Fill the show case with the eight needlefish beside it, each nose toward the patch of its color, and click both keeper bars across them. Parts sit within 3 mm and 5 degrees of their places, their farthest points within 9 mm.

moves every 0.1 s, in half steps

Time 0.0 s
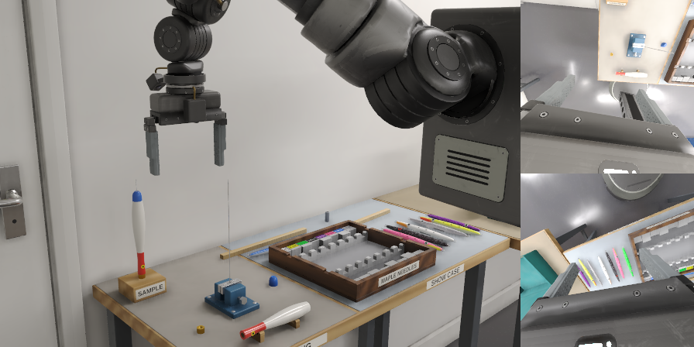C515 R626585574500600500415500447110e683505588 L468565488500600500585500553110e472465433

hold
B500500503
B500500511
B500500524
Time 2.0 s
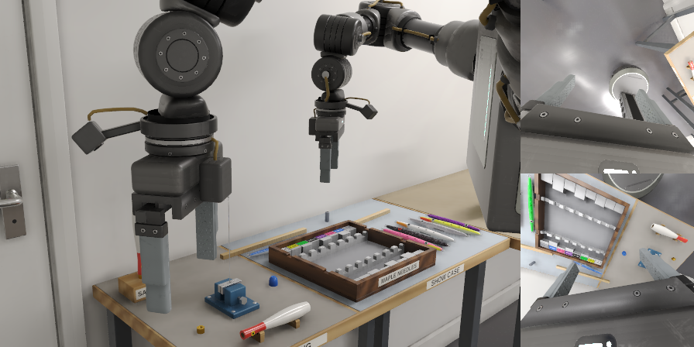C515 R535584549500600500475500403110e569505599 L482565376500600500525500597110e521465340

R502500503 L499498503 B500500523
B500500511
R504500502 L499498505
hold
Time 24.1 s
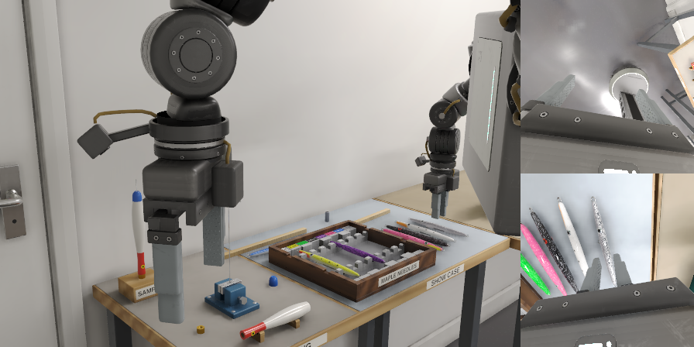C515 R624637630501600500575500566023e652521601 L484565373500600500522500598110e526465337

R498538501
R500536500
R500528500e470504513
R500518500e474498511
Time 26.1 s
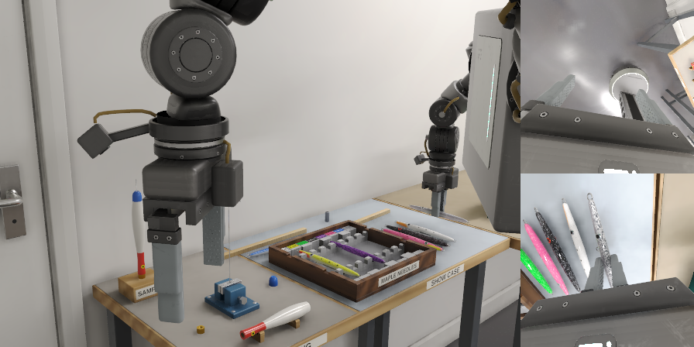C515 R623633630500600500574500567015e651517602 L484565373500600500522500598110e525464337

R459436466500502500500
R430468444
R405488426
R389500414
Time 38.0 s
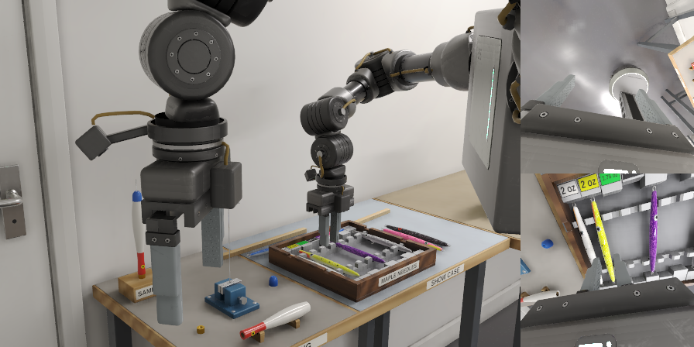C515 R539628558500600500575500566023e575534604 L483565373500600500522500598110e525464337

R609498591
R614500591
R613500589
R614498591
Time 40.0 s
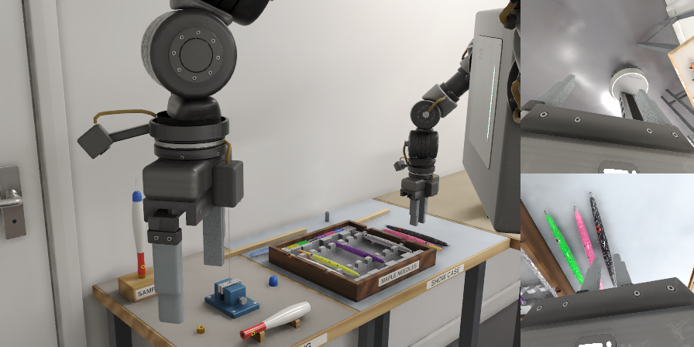C515 R605636614500600500575500566023e645520605 L484565373500600500522500598110e526464337

R497532499
R497544499
R500542500
R500532500
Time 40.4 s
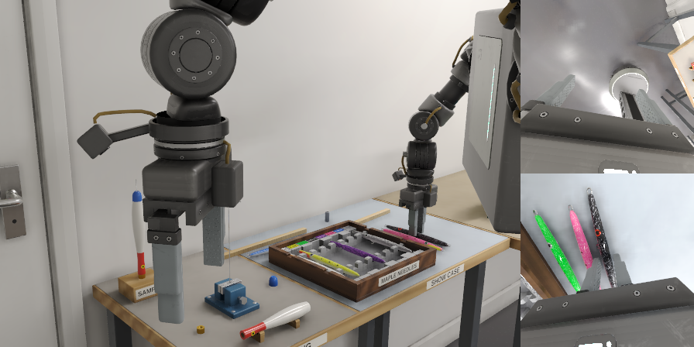C515 R605644614500600500575500566023e639522607 L484565373500600500522500598110e526464337

R500522500500500500477
hold
hold
hold
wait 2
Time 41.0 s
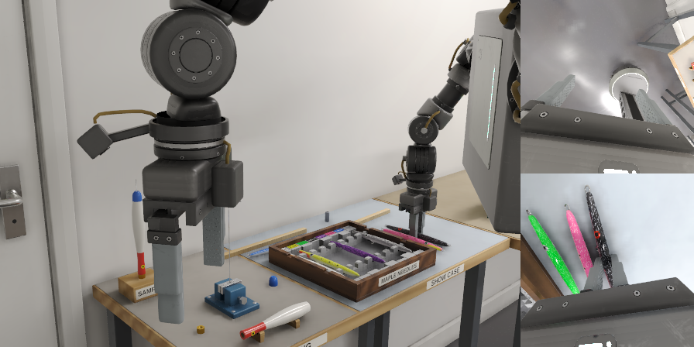C515 R605646614500600500575500566016e636523607 L484565373500600500522500598110e526464337

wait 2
R499498498
R500488500
R500472500
R499442498
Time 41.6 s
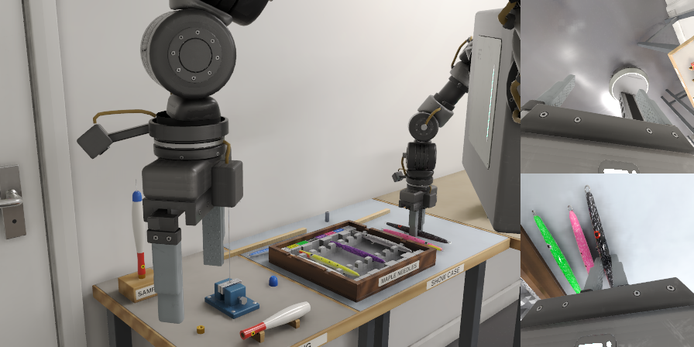C515 R605643614500600500575500566016e638522607 L483565373500600500522500598110e526464337

R494418494
R481414483e547480482
R464430470e526494489
R438460450500500500500
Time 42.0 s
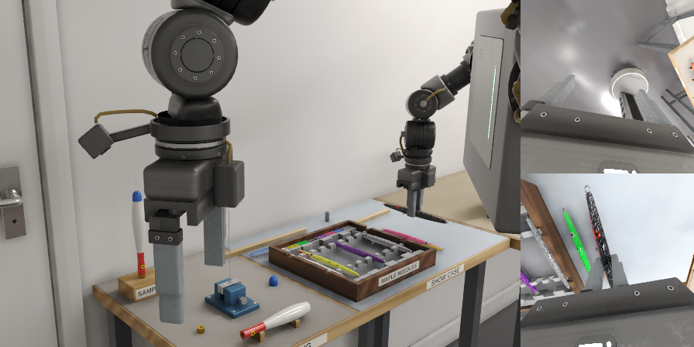C515 R600628610500600500575500566016e647519604 L484565373500600500522500598110e525465337

R417484433
R399498418
R391500413
R388500408
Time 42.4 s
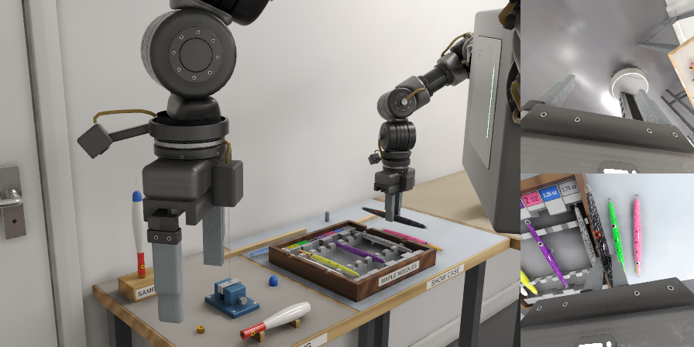C515 R581627594500600500575500566016e633523608 L484565373500600500522500598110e526465337

R388500408
R391500409
R390500411e351532499
R402506420e359524490
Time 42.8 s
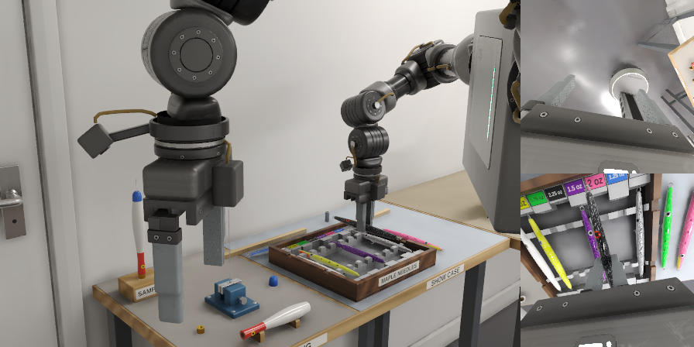C515 R563627579500600500575500566016e606530611 L484565373500600500522500598110e526464337

R419514434
R450526458
R472534477
R491530493
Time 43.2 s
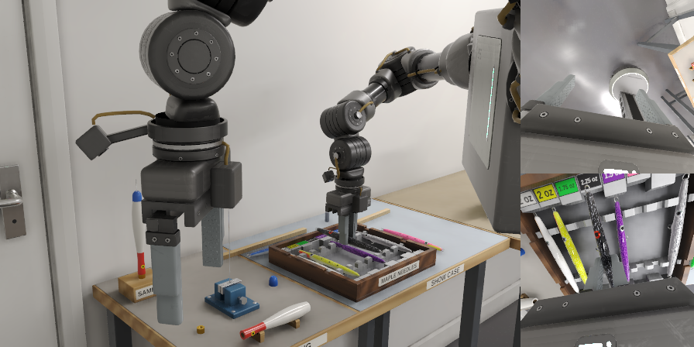C515 R551633569500600500575500566016e588534608 L483565373500600500522500598110e525464337

R499518498
R500508500
R500504500
R500502500500502500500
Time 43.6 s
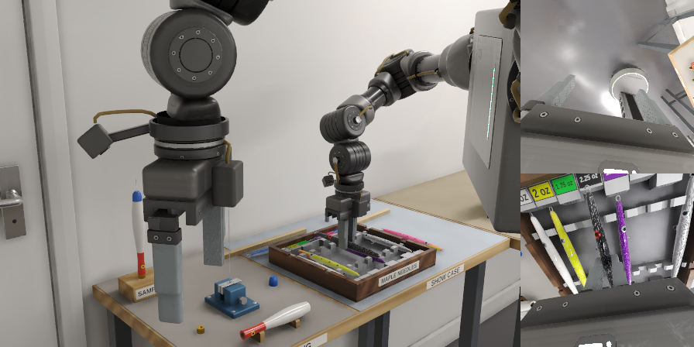C515 R551634569500600500575500566016e587536607 L484565373500600500522500598110e525464337

hold
R500500500
hold
hold
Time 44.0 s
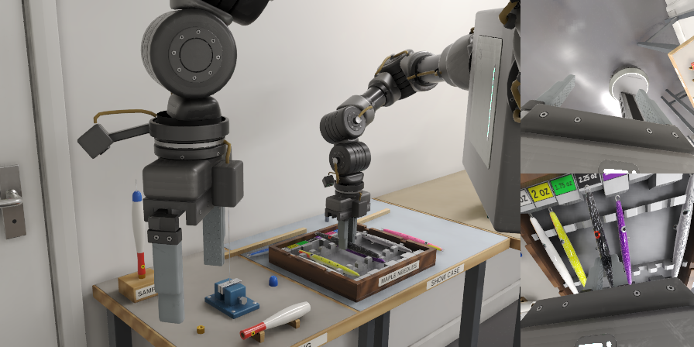C515 R551635569500600500576500566016e587536607 L484565373500600500522500598110e525464337

R502512499
R503526501
R504532500
R503526501
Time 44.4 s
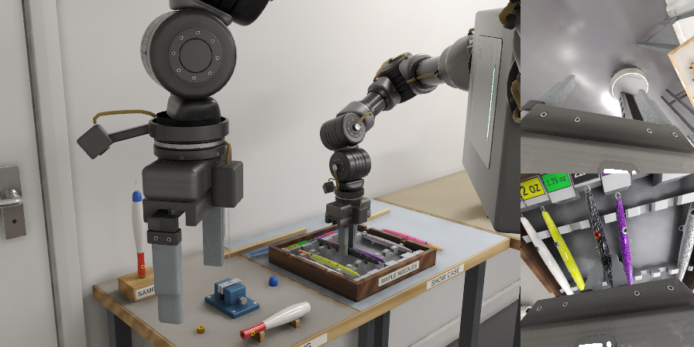C515 R551639569500600500575500566016e587538607 L484565373500600500522500598110e525464337

R500518500
R500512500500502500510
R500506500500502500507
R500502500
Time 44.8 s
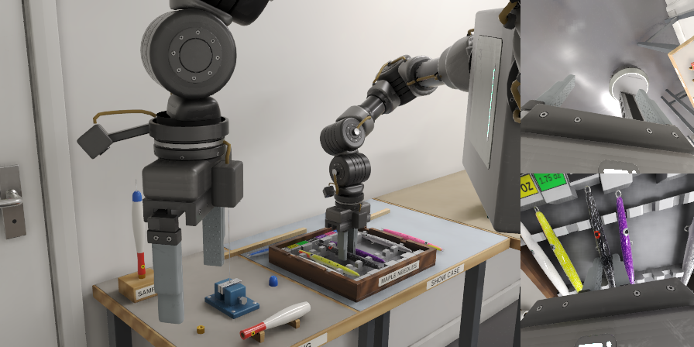C515 R551641569500600500576500565025e587539606 L484565373500600500522500598110e525464337

hold
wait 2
R500498500
R500490500
R501476502
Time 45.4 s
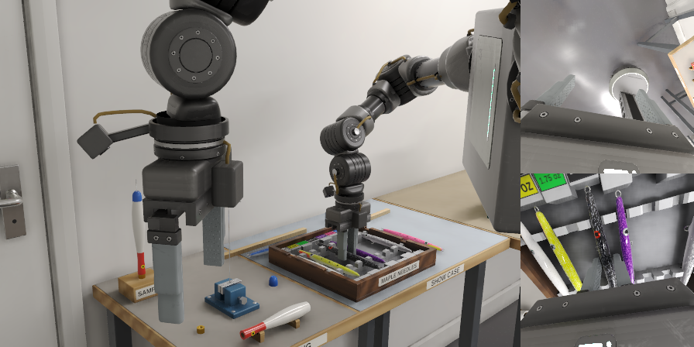C515 R551641569500600500576500565023e587539606 L484565373500600500522500598110e525464337

R504448502501504502500
R510428506500516500500
R523434516500542500500
R538456529500572500500
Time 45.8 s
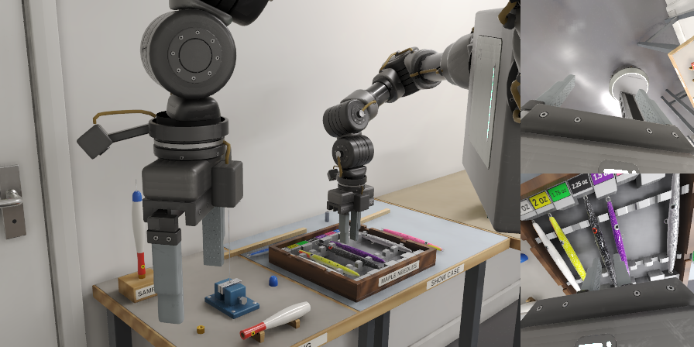C515 R552631570500600500580500560023e592533609 L483565373500600500522500598110e525464337

R552480537500594500500
R555494542499606498500
R558500543499612498500
R555500542500614500500
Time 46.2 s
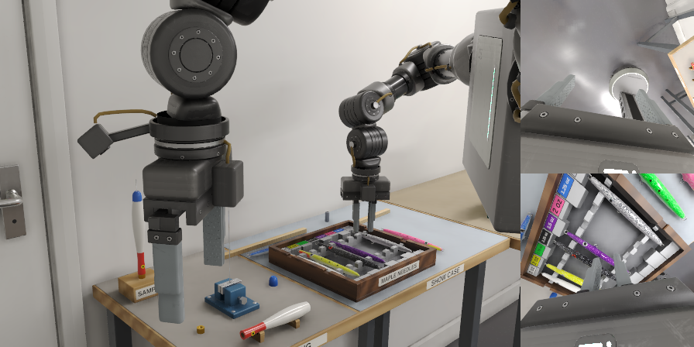C515 R563627578500600500600500492023e606530611 L484565373500600500522500598110e525464337

R553500539500612500500
R553500539500614500500
R551500540500614500500
R552500541500614500500
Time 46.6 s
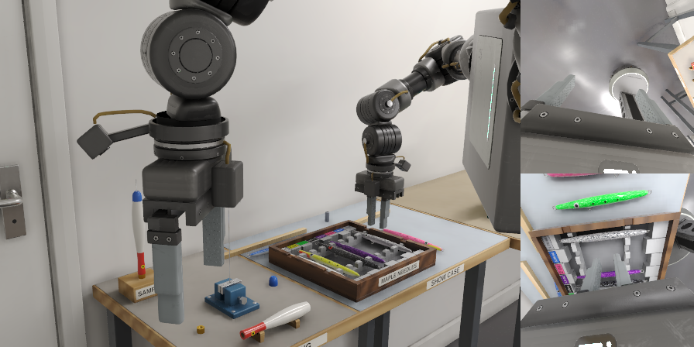C515 R572627585500600500573500432023e619527610 L484565373500600500522500598110e525464337

R551500540500612500500
R551500540500612500500
R553500539500612500500e560484488 Le502500499
R557500541500612500500e563486484
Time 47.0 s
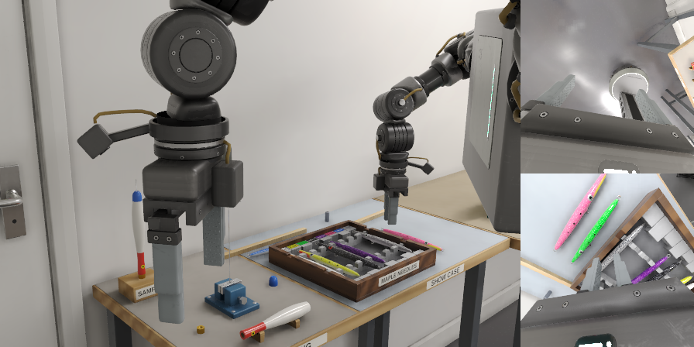C515 R581627593500600500507500400023e631523609 L484565373500600500522500598110e525464337

R560500546500610500500e566486482
R566502549499604498500
R562512547500586500500
R554526540500562500500
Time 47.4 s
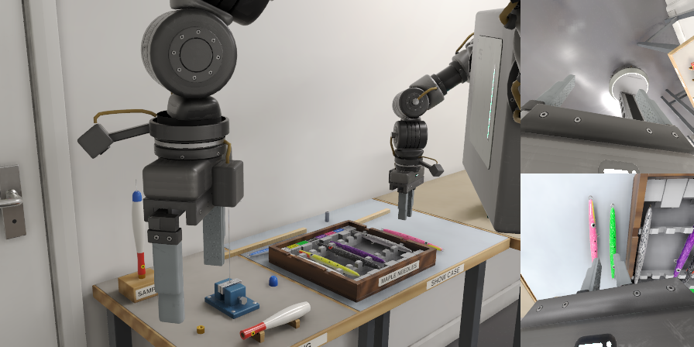C515 R595628603500600500435500424023e642520605 L484565373500600500522500598110e526464337

R537538527500536500500
R521542516500518500500
R505532504500506500500
R501520502
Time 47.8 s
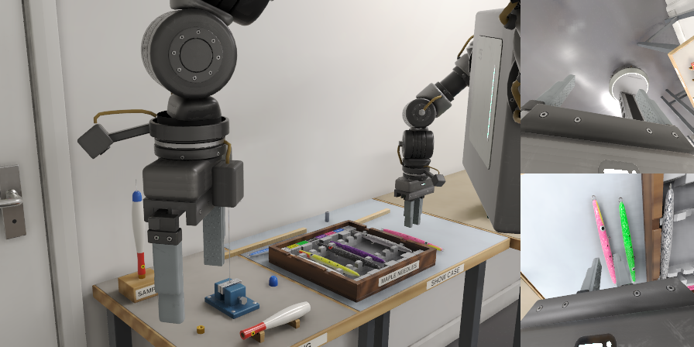C515 R600635607500600499423500437023e642520606 L484565373500600500522500598110e526465337

hold
hold
hold
hold
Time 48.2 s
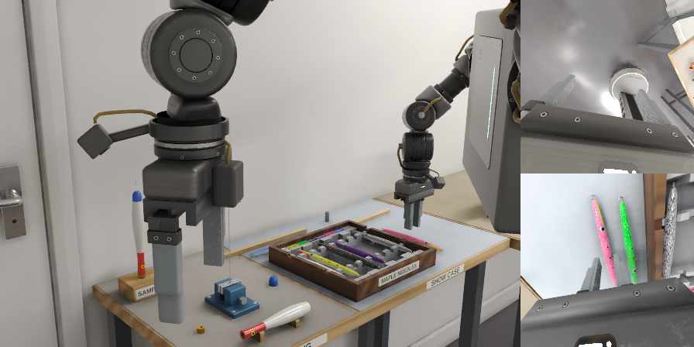C515 R600636607500600500423500437023e641521606 L484565373500600500522500598110e526464337

hold
R501516497
R501532497501500502500
R501544497
R502542499
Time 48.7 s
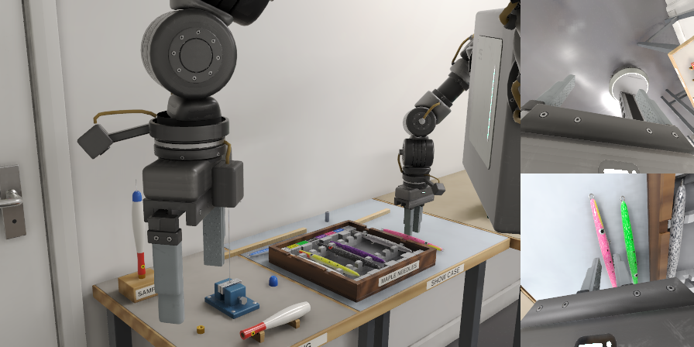C515 R600641606500600500423500437023e638522607 L484565373500600500522500598110e526464337

R500534500
R500522500502500499477
hold
R500502500500500500500
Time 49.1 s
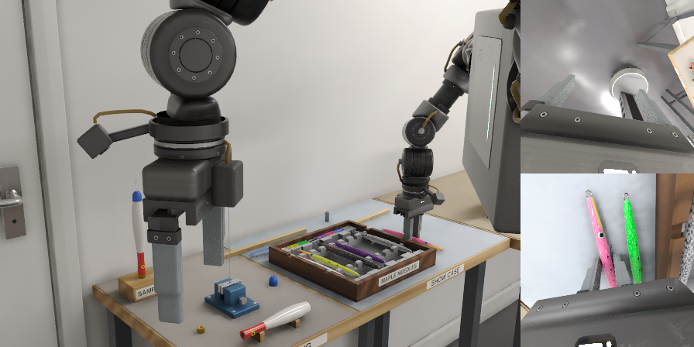C515 R600646606500600501423500436022e634524608 L484565373500600500522500598110e526464337

hold
hold
hold
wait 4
R500498500
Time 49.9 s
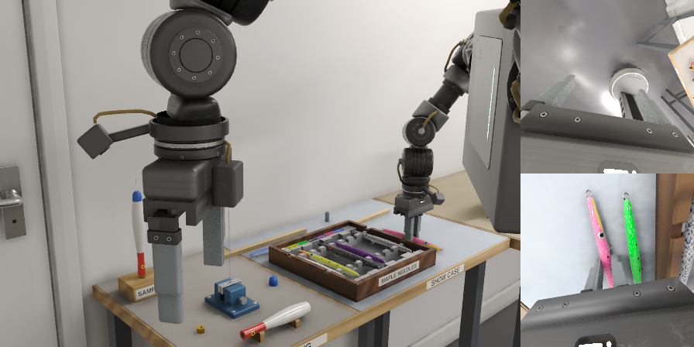C515 R600646606500600500423500437015e634524608 L484565373500600500522500598110e526464337

R500488500
R500472500
R499440498500496500500
R498416497500490500500e561476481
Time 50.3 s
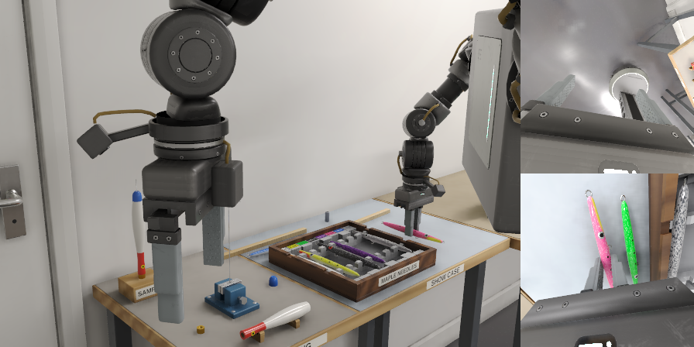C515 R600639606500600500424500435015e638522607 L483565373500600500522500598110e526464337

R487414489500466500500e550484482
R475432482500438500500
R464460475500410500500
R461484472500398500500
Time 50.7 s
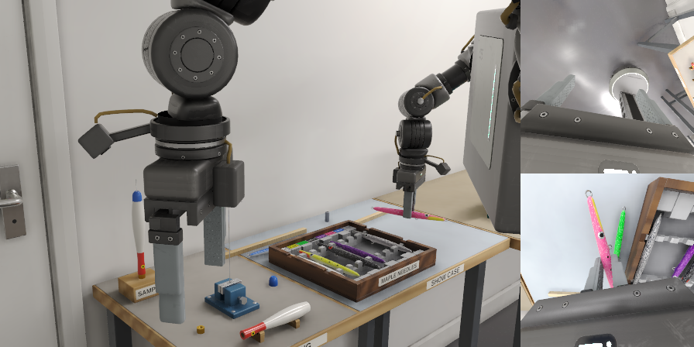C515 R595627603499600500459500409015e644519605 L484565373500600500522500598110e526464337

R459498470499392498500
R459502470500390500500
R459500470500388500500
R463500473500390500500
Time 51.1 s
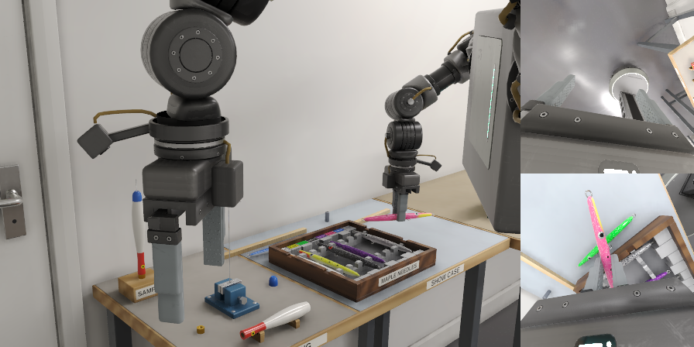C515 R587627597500600500530500405015e636521607 L484565373500600500522500598110e526464337

R463498473500392500500
R463500473500392500500
R463500473500390500500
R462500474500390500500
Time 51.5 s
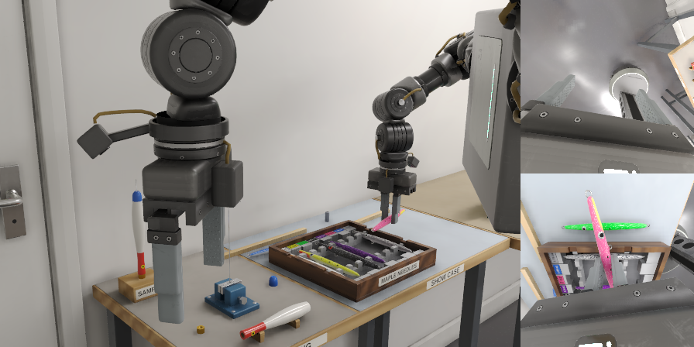C515 R580627592500600499586500449015e629523609 L484565373500600500522500598110e526464337

R462500471500388500500
R462500471500390500500
R459500470500392500500
R454500469501392502500
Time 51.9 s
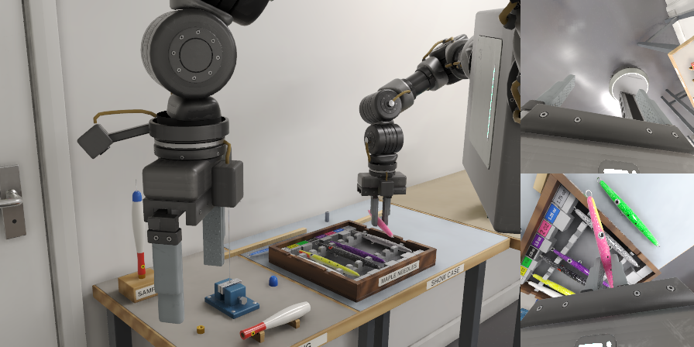C515 R572627586500600500598500519015e620527610 L484565373500600500522500598110e526464337

R452504466500404500500e436514505
R452512466500420500500
R464524475500446500500
R481536483500472500500
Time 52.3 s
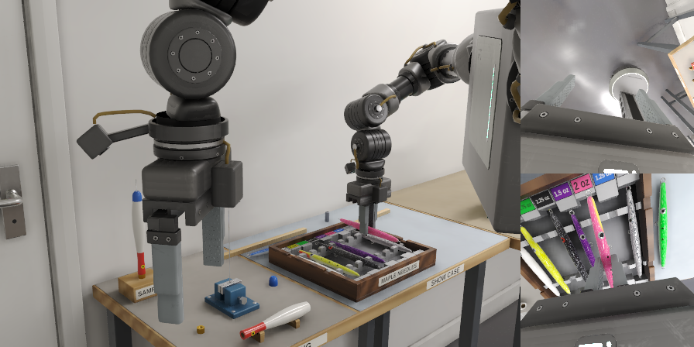C515 R565630580501600500578499563015e608530611 L483565373500600500522500598110e526464337

R491530493498490501500
R499518498
R501508502500500500500
R502506499
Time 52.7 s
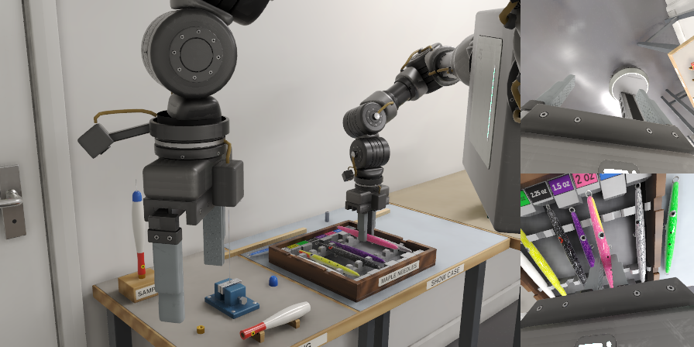C515 R564634580500600499576500565015e606532610 L484565373500600500522500598110e525464337

hold
hold
hold
hold
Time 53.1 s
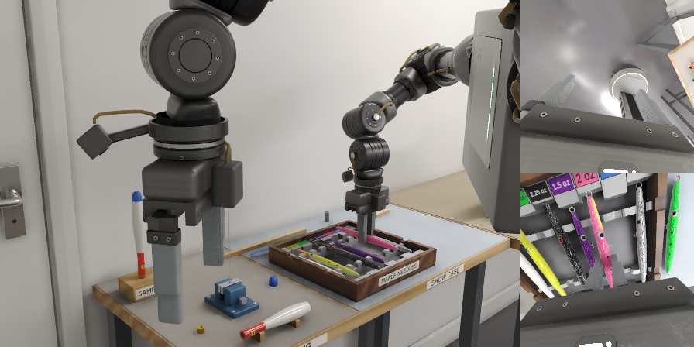C515 R564634580501600500576500564015e605532610 L484565373500600500522500598110e525464337

R501512502501498502500
R501524502501496502500
R500530500
R500526500
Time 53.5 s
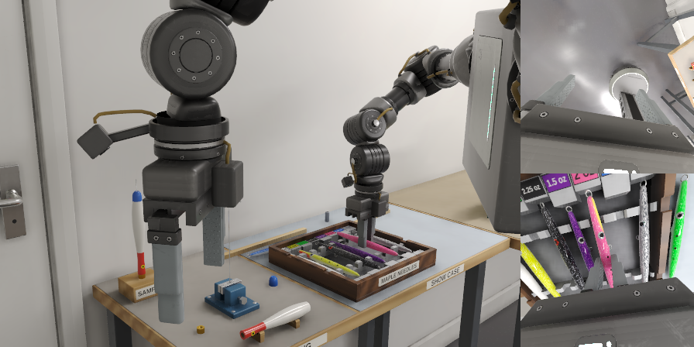C515 R564639580500600500575500566015e605534610 L484565373500600500522500598110e526464337

R500520500
R500514500500500500510
R500506500500500500508
hold
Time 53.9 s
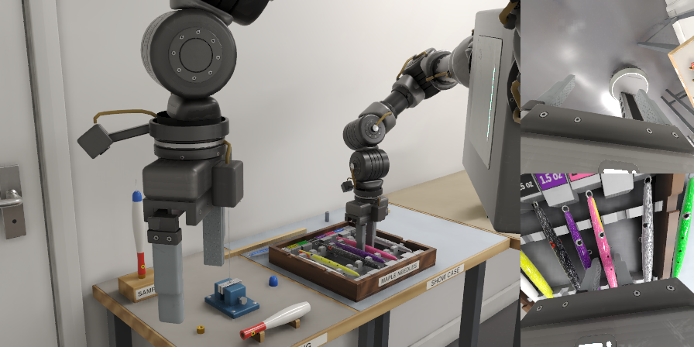C515 R564641580500600500575500566026e604535610 L484565373500600500522500598110e526464337

R500500500
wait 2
R500498500
R500490500
R500476500
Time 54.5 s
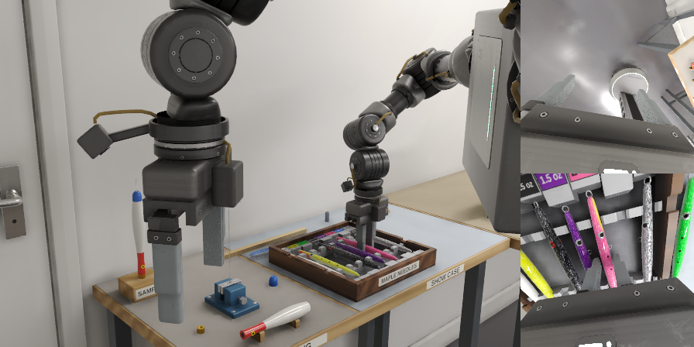C515 R564641580500600500575500566023e604535610 L484565373500600500522500598110e525464337

R497450499500502500500
R492430502500508500500
R472436507500526500500
R449454511500546500500
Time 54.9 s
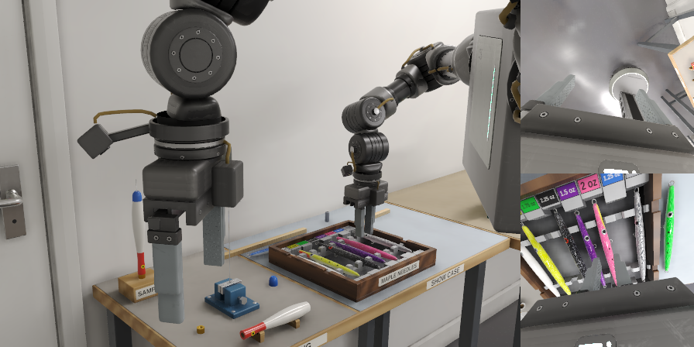C515 R562630581499600500580500561023e606531611 L484565373500600500522500598110e525464337

R422480518500572500500e442496497
R402492523500592500500
R392500526500606500500
R393500523500610500500
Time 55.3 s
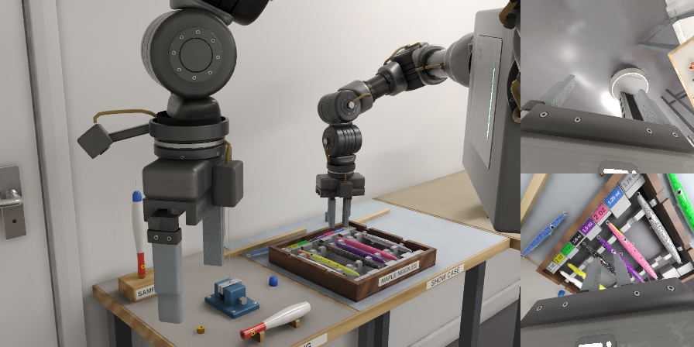C515 R545627584499600500600501510023e594531609 L483565373500600500522500598110e525464337

R396500524500612500500
R394498525500610500500
R391500524500604500500e410512469
R390502525500594500500e407510464
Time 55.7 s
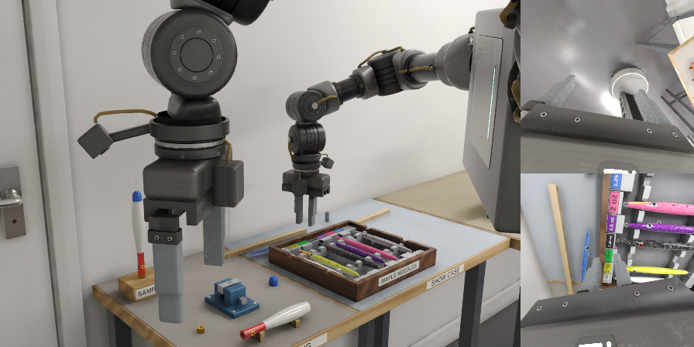C515 R524627589500600500581500441023e577534604 L484565373500600500522500598110e525464337

R405516521503568501500e420516463
R430528515503542501500e434520467
R463540508501520502500
R482540506
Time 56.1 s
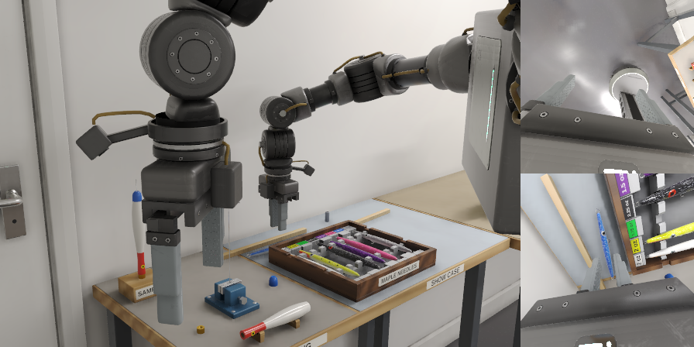C515 R510632592500600500556500417023e564538598 L483565373500600500522500598110e526465337

R498530504500502500500
R499518503
hold
hold
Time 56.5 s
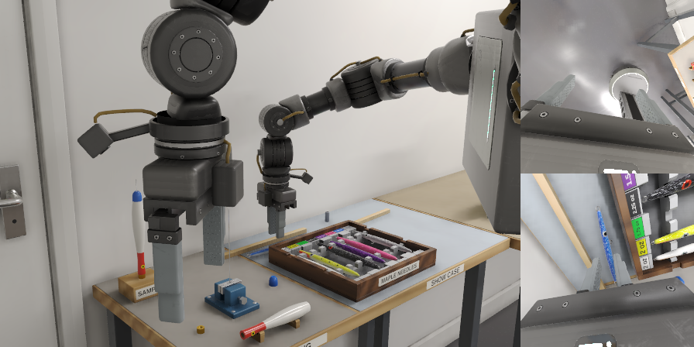C515 R509636592500600500555500416023e563540596 L484565373500600500522500598110e526465337

hold
R502500499
hold
R501506497
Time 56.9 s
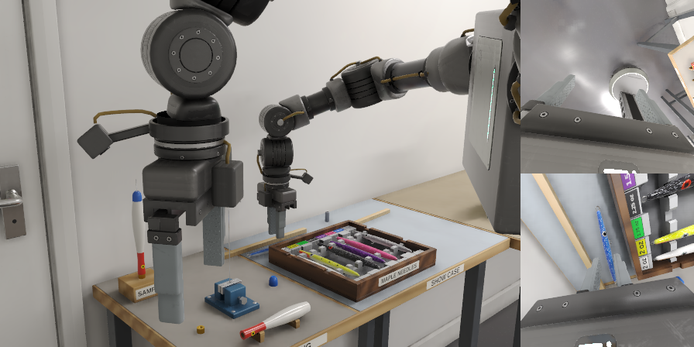C515 R509636592500600500555500417023e563540597 L484565373500600500522500598110e526465337

R500514496
R500526493
R501536495501500502500
R501538497
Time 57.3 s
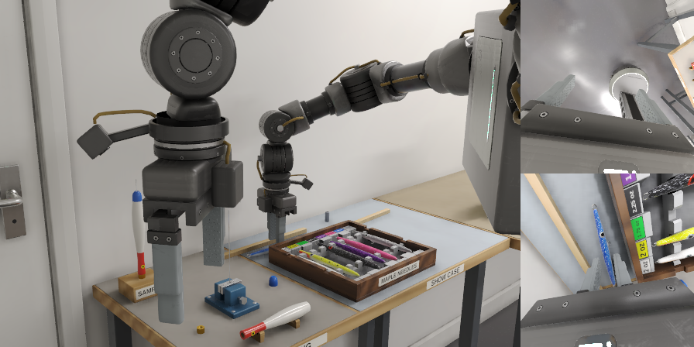C515 R509640591500600500555500417023e562543596 L484565373500600500522500598110e526465337

R501534502
R501524502
R500516500
R499508498498500501477
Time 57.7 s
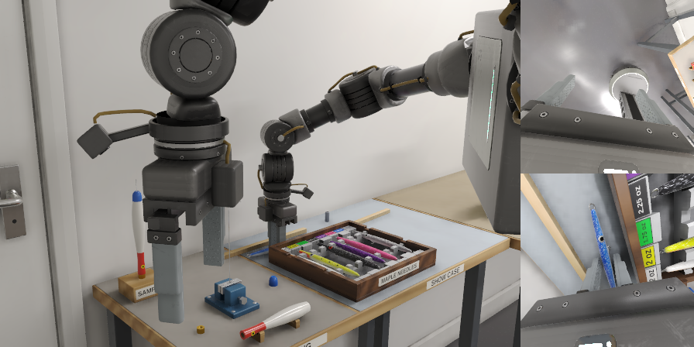C515 R509646591500600501555501416023e562546594 L484565373500600500522500598110e526465337

hold
R500500500500500500500
hold
hold
